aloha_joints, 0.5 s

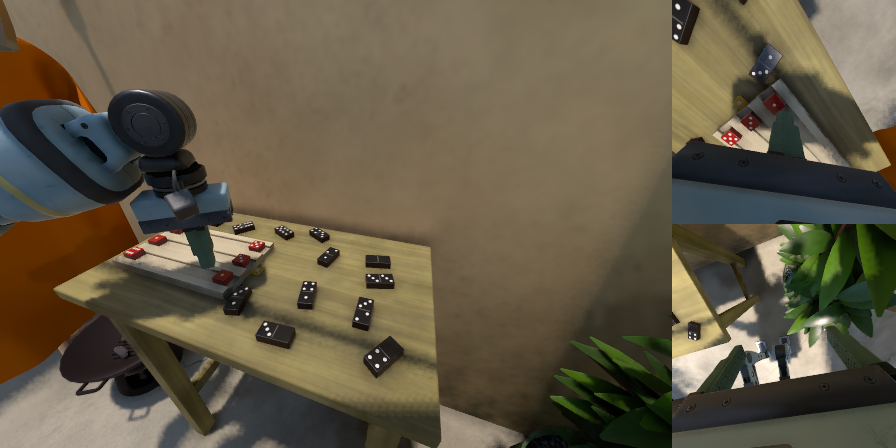R joints 161 43 -73 106 -61 115 -108, 484 -209 174, 0 0 -100, 0 -100 0, 110. L joints 145 66 -74 113 103 -111 92, 503 345 60, 0 0 -100, -67 74 0, 0. Torso joints 77. Base. Camera 313 34 297, 80 33 -50, 38 -92 0
[2.527, 1.154, -1.285, 1.978, 1.806, -1.935, 1.610, 0.00, 2.805, 0.757, -1.279, 1.854, -1.066, 2.013, -1.881, 1.00, 0.077, 0.000, 0.000, 0.000]

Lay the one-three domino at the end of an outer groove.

[2.505, 1.090, -1.255, 2.083, 1.843, -1.915, 1.509, 0.33, 2.805, 0.756, -1.279, 1.854, -1.065, 2.013, -1.881, 1.00, 0.076, 0.000, 0.000, 0.000]
